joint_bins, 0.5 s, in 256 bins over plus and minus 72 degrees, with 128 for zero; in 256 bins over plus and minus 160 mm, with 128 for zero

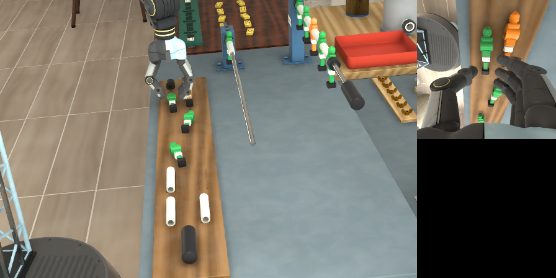R joints -73 96 -51 111 113 57 -58, 519 212 62, 0 0 -100, 98 19 0, 37, tips 0 -31 176, 30 29 178, 0 29 177, -30 29 178. Torso joints 874. Camera 853 -1588 873, -11 87 -48, 99 9 -8

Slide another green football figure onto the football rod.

128 130 130 126 130 127 127 47 128 132 128 128 123 128 128 124 128 128 124 128 128
